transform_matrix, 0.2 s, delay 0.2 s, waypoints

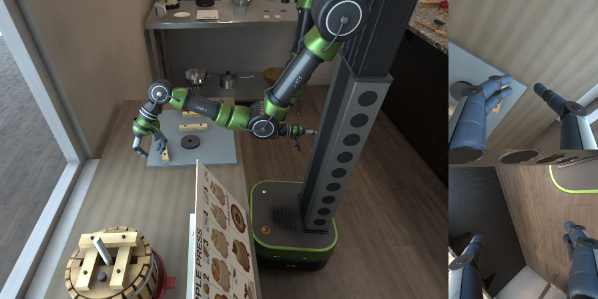R -73 -235 588, -75 -13 -64, 65 -7 -75, 126, tips 0 -75 146, 12 74 147, -12 74 147. L 628 260 917, 0 0 -100, 81 58 0, 33, tips 0 26 145, 12 -25 147, -12 -25 147. Base. Camera 310 998 1604, 6 -74 -67, -100 -7 0
right matrix: -0.057 0.654 -0.754 -0.073 0.989 -0.068 -0.134 -0.235 -0.139 -0.753 -0.643 0.588; gripper: 0.126; thumb: 0.000 -0.075 0.146; index: 0.012 0.074 0.147; middle: -0.012 0.074 0.147
left matrix: -0.580 0.814 0.000 0.628 0.814 0.580 0.001 0.260 0.001 0.001 -1.000 0.917; gripper: 0.033; thumb: 0.000 0.026 0.145; index: 0.012 -0.025 0.147; middle: -0.012 -0.025 0.147
base: 0.000 0.000 0.000

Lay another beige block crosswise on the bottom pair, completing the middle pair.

right matrix: -0.057 0.656 -0.753 -0.073 0.989 -0.066 -0.132 -0.235 -0.136 -0.752 -0.645 0.588
left matrix: -0.355 0.935 0.000 0.620 0.935 0.355 -0.003 0.166 -0.003 -0.001 -1.000 0.855; thumb: 0.000 0.025 0.145; middle: -0.012 -0.024 0.146
base: 0.000 -0.001 0.000
